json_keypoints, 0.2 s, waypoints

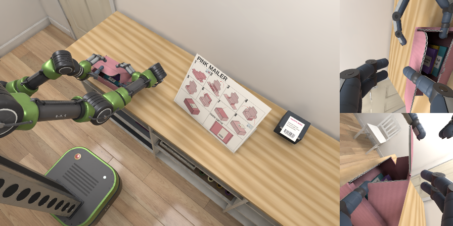R 573 -92 124, -11 97 -21, 45 23 86, 84, tips 0 -51 145, 12 49 147, -12 50 147. L 529 -33 216, 87 1 -49, -49 -1 -87, 25, tips 0 20 145, 12 -22 147, -12 -22 146. Base. Camera 104 -732 1117, 38 27 -88, 57 -82 0
{"right": {"points": [586.7, -208.2, 148.8, 550.0, -103.8, 79.2, 596.5, -79.4, 168.8], "thumb": [0.0, -51.2, 145.3], "index": [11.5, 49.4, 146.6], "middle": [-11.5, 49.9, 146.7]}, "left": {"points": [423.9, -34.7, 274.1, 518.0, -33.0, 196.4, 539.7, -32.7, 235.5], "thumb": [0.0, 20.2, 144.9], "index": [11.5, -21.8, 146.7], "middle": [-11.5, -21.5, 146.4]}, "base": [0.0, 0.0, 0.000]}

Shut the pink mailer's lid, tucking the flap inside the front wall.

{"right": {"points": [585.2, -209.5, 139.9, 544.4, -107.0, 61.5, 599.4, -78.3, 170.1], "thumb": [0.0, -71.4, 141.5], "index": [11.5, 50.3, 146.5], "middle": [-11.5, 50.2, 146.7]}, "left": {"points": [419.5, -34.2, 246.8, 510.0, -32.8, 164.3, 535.0, -32.3, 206.1], "thumb": [0.0, 23.9, 145.2], "index": [11.5, -21.5, 146.6], "middle": [-11.5, -21.4, 146.3]}, "base": [0.2, -0.1, 0.000]}
